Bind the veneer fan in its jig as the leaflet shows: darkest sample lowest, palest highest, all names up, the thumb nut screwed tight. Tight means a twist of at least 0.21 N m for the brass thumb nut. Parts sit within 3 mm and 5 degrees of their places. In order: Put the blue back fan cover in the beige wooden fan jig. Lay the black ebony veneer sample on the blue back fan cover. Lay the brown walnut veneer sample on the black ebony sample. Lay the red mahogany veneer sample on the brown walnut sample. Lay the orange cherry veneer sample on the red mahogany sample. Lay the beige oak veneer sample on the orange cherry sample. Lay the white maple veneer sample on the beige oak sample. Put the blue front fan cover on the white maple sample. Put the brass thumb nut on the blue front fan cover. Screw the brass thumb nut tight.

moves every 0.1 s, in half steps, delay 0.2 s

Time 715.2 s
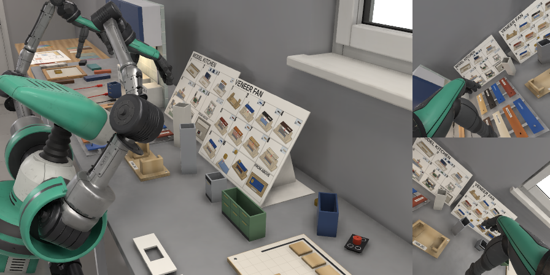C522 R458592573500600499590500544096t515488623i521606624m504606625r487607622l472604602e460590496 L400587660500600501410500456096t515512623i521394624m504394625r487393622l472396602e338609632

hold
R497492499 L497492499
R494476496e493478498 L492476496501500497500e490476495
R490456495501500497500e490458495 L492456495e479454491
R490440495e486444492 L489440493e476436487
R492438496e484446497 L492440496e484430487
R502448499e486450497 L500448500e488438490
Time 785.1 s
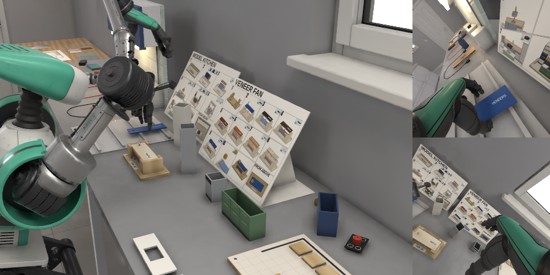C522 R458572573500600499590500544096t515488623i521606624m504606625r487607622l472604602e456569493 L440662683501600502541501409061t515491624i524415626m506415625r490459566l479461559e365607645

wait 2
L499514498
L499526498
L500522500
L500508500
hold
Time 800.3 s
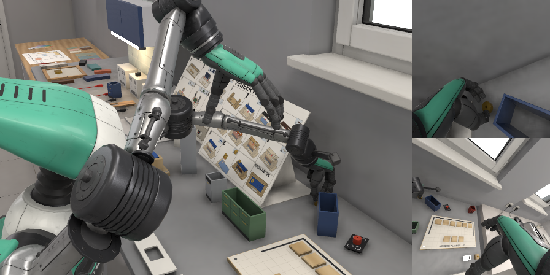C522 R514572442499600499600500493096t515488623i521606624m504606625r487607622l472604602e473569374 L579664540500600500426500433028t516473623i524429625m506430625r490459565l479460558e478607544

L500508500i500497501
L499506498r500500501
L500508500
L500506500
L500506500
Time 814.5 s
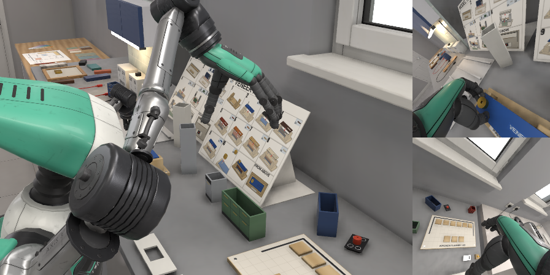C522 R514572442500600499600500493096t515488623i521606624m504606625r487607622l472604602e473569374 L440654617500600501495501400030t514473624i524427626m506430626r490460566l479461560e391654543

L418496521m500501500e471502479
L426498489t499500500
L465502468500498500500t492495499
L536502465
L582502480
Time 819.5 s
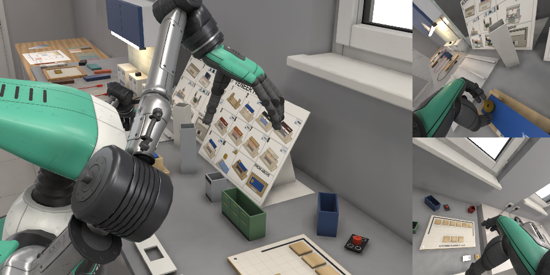C522 R514572441499600499600500493096t515488623i521606624m504606625r487607622l472604602e473569374 L434654621500600500497500400029t517477624i524433626m506433625r490460566l479461560e391654544

L583500495
L561500520t501500500
L504500533
L436498528
L417498505
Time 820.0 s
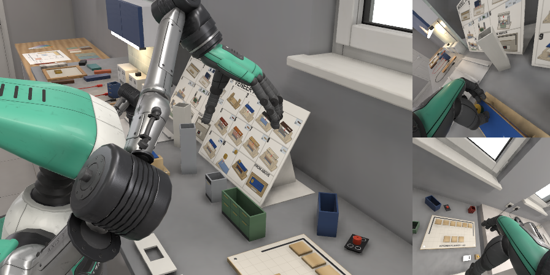C522 R515572442500600499600500493096t515488623i521606624m504606625r487607622l472604602e473569374 L445654620499600500497500400026t515474624i524433626m506432626r490460566l479461560e393653546

L440500475t495497499
L502500465t495494499
L566500471t499499500e513496512
L585500494
L561500520
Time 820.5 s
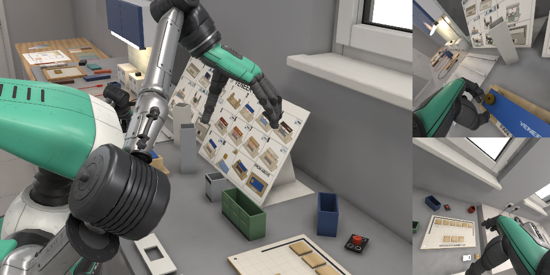C522 R514571442500600499600500493096t515488623i521606624m504606625r487607622l472604602e473569374 L436654618500600500497500400027t515474624i524430626m506433625r490460566l479461560e390656541

L499500532
L434498529
L417498505
L442500476t496496499
L504502464t497495499
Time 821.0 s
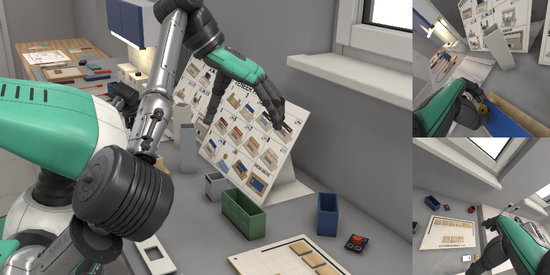C522 R515572441499600499600501493096t515488623i521606624m504606625r487607622l472604602e473569374 L438654622500600500496500400033t520480626i524433626m506433625r490460566l479461560e393654545

L568500471e513496512
L571498491
L524500508t501500500
L486502514i500505499
L483502511i500501500m501505499
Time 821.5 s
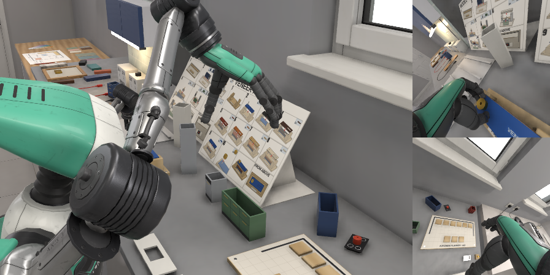C522 R514572442500600499600500493096t515488623i521606624m504606625r487607622l472604602e473569374 L442654618499600500497500400029t514474624i524431626m505428626r490460566l479461560e392655544

L493504505m500501499
Li500499500
L498502501m500499500
hold
Lt499500500i500499500
hold
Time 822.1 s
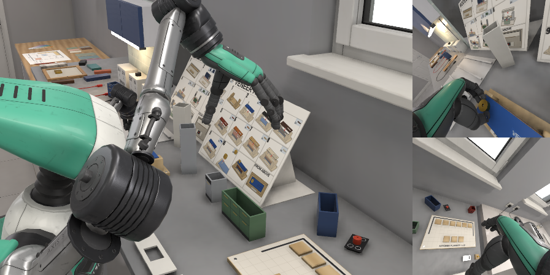C522 R514572442500600499600500493096t515488623i521606624m504606625r487607622l472604602e473569374 L440654619500600500496500400026t516474624i524433625m506433625r490460566l479461560e392655544

hold
L500500500500502500500t499495500i500505500m500505500
L499496498
L500496500500504500500i500505500m500505500
L500498500500504500500t500499500i500501500m500501500
L500498500500504500500t501487496i499507498m500506497r500499498l500500499
L499498498500504500500t502474491i498513496m499511495r500500497l500500497
L500498500500504500500t504466485i497518493m499515492l501500497
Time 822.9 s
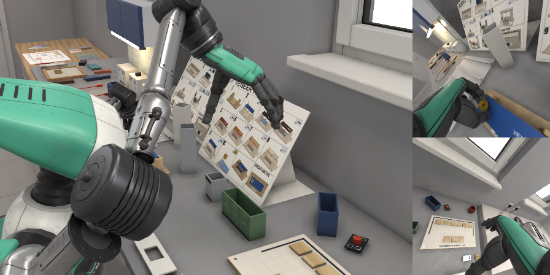C522 R514572442500600499600500493096t515488623i521606624m504606625r487607622l472604602e473569374 L439654619500600500494500400022t515472625i524435626m506436626r490460566l479461560e392655544

L500498500502506499500t504468486m499515493r500500497
L500496500502516499500t504468486i497519493r500500497l501499498
L499496498500526500500l501500498
L500498500500534500500r500500497l500500498
L500498500500538500500t502468486l500500498
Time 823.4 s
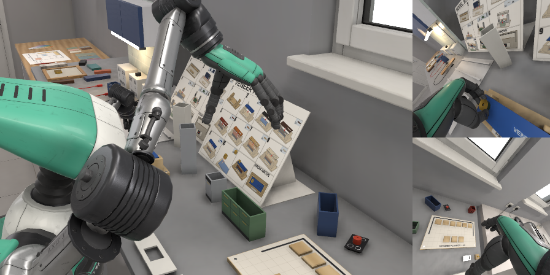C522 R514572442500600499600500493096t515488623i521606624m504606625r487607622l472604602e473569374 L439654619500600500488500401017t516469624i524435626m506438624r490460562l479460556e391655543

L499498498499540498500
L501498497500540500500t499468486m500513494r500499497l500499498
L501498497500540500500
L501496497500540500500t497469486l500499498
L501496497499532498500e500492504
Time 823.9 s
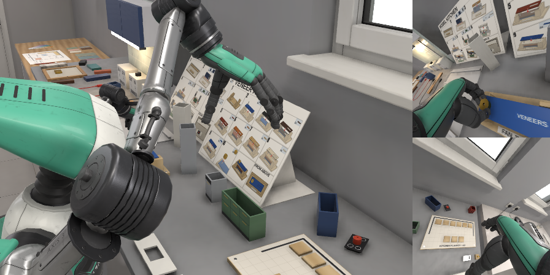C522 R514572442500600499600500493096t515488623i521606624m504606625r487607622l472604602e473569374 L439654619500600500461500408017t520469624i524434626m506439624r490460560l479460554e391656542

L503498497500522500500t495469486i497521492r500499499
L502498495500516500500t494469487m500511495l500499499
L502498495500516500500
L502496495500516500500t493469487r500499499
L502496495500516500500
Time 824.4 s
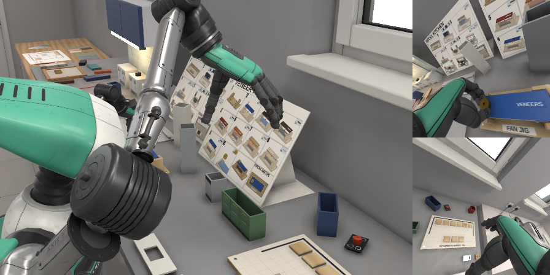C522 R514572442500600499600500493096t515488623i521606624m504606625r487607622l472604602e473569374 L439654620500600501438500422017t520469624i524434626m506440624r490459557l478459551e391655543

L501498497500496500500
Lt492470486r499499500
L501498497
hold
Lt492469486
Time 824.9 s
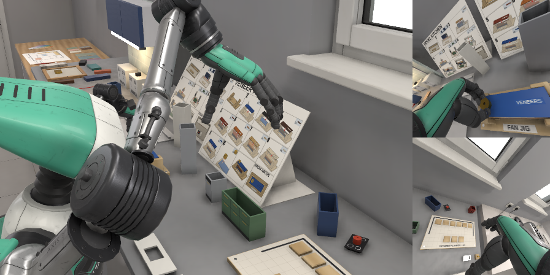C522 R514572442500600499600500493096t515488623i521606624m504606625r487607622l472604602e473569374 L439654620500600501436501423017t520469624i524434626m506440625r490458556l478458551e391655543

L501498497500500500500t495482494i499512496m500506497
L501498497500498500500t500498500i500501500m500501500
L501498497500496500500t501501500i500499500m500499500
L501498497500494500500t501501500i500499500m500498500
L501498497500494500500t500501500i500498500m500498500
L500498500500494500500t500502500i500498500m500498500
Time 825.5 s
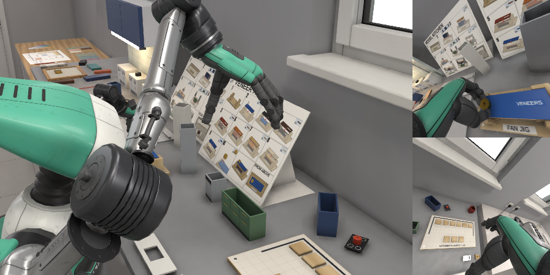C522 R514572442500600499600500493096t515488623i521606624m504606625r487607622l472604602e473569374 L439654620500600501437501422020t519471625i524432626m506439625r490457556l478458551e391655543

L500498500498492501500t498508500i500493500m500491500r500501502l500501501
L500498500500492500500t497514499i500489499m500483499r500500504l501502505
L499500498500492500500t497513500i500490500m500484500r500501504l500501503
L497500499500494500500i500495499m500491500r500502506l501502505
L498494501500494500500t498503500i500499500l500500503
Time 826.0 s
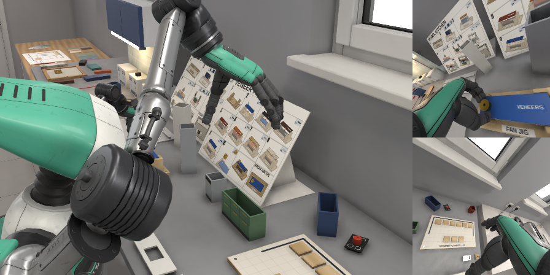C522 R514572442500600499600500493096t515488623i521606624m504606625r487607622l472604602e473569374 L439654620499600501442500418036t518478624i524425626m506429625r490458558l478459552e391655543

L500480500r500500503
L499464498r500500502l500500502
L495446493r500500502
L489434487
L482428479l501500501
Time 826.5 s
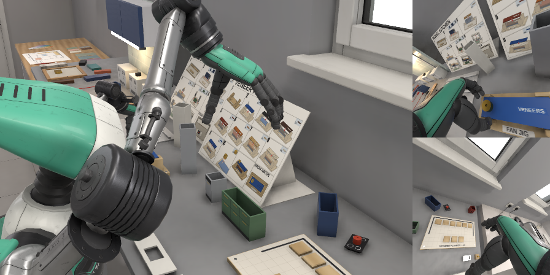C522 R514572442500600499600500493096t515488623i521606624m504606625r487607622l472604602e473569374 L439650619500600501446501416051t515486624i524420626m506420625r490459564l478460557e391654543

L481434477r500500501
L482448479
L486466486
L493484492
hold
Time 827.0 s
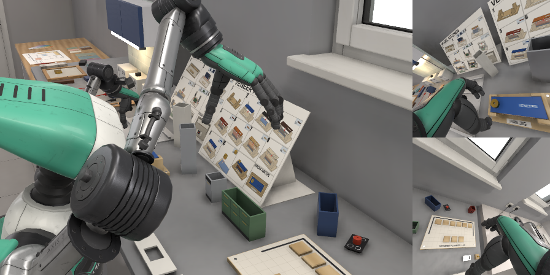C522 R514572442500600499600500493096t515488623i521606624m504606625r487607622l472604602e473569374 L435635615500600501446501416051t515486624i524420626m506420625r490460566l479460559e391648547

Ll500501500
hold
hold
hold
hold
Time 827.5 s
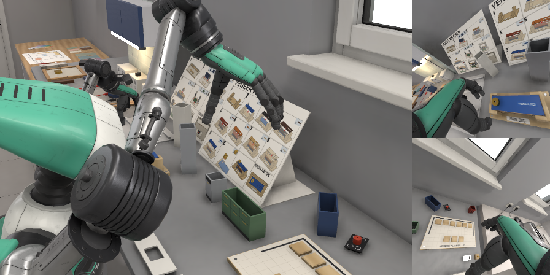C522 R514572442500600499600500493096t515488623i521606624m504606625r487607622l472604602e473569374 L434633614500600501446501416051t515486624i524420626m506420625r490460566l479461559e391647547

L498500501
hold
hold
L500500500
